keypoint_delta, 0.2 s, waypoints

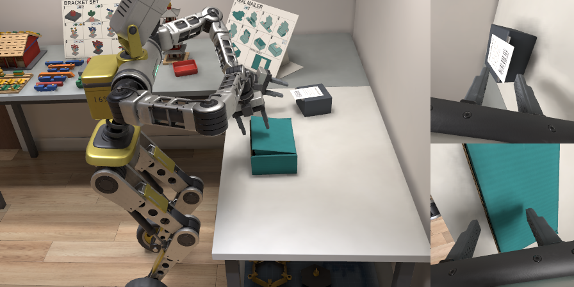R 65 894 1347, 25 97 -1, 97 -25 -3, 72. L 190 912 1632, 91 40 13, -40 91 -6, 40. Base. Camera 1017, -5 58 82, 100 8 0

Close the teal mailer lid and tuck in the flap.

R483516501509501499507494497 L500501500500499500500499500 B500500500
